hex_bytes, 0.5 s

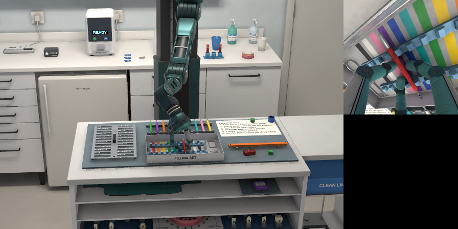R 61 1104 2128, 24 97 2, -55 12 83, 25, tips 0 -19 153, 18 10 153, -21 12 153. Base. Camera 1139, 0 41 91, 100 0 0

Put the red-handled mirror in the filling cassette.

7F97EA81E5B9BEE80BDAB80081C7F67DC7F17F58377E17F1800800800
